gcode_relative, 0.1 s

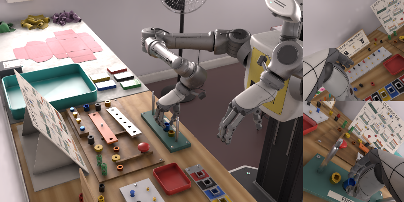R 518 -105 44, 3 -6 -100, 99 -10 3, 18, tips 15 31 134, 26 65 135, 6 66 136, -11 47 60. L 518 320 296, 0 0 -100, -100 0 0, 104, tips 9 10 133, 25 -112 135, 7 -113 135, -11 -113 131. Base. Camera 1088 926 882, -37 -76 -53, -90 44 0

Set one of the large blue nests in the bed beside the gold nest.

T1 G91 G1 X-0.1 Y0.0 Z-1.8 A0.0 B0.0 C0.0 S3.1
